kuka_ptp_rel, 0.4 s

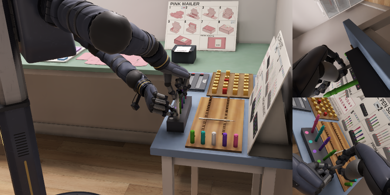R joints 75 91 -105 139 29 -54 74, 383 -330 130, 1 0 -100, 100 -6 1, 4, tips 9 38 123, 24 55 124, 7 60 126, -10 42 56, -22 42 51. L joints 44 -5 -95 76 -15 -3 -20, 381 -327 68, 67 -70 -26, 72 69 0, 0, tips 18 -38 124, 20 -55 124, 6 -45 63, -10 -42 56, -22 -41 51. Torso joints 739. Base. Camera -205 -1308 615, 40 83 -39, 89 -45 -5

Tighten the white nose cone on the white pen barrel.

R: PTP_REL {A1 -0.04, A2 -0.04, A3 -0.05, A4 -0.16, A5 -0.06, A6 0.14, A7 0.01}
R: GRIP(20.4)
R: SET_thumb({thumb_x 4.1, thumb_y -6.3, thumb_z 0.9})
R: SET_index({index_x -0.1, index_y 7.7, index_z 0.8})
R: SET_middle({middle_x -0.1, middle_y 6.5, middle_z -0.1})
R: SET_ring({ring_x 0.2, ring_y -0.6, ring_z 6.1})
R: SET_little({little_x -0.4, little_y -1.0, little_z 3.1})
L: SET_thumb({thumb_x -0.8, thumb_y 1.0, thumb_z -0.1})
L: SET_index({index_x -0.1, index_y 1.3, index_z -0.4})
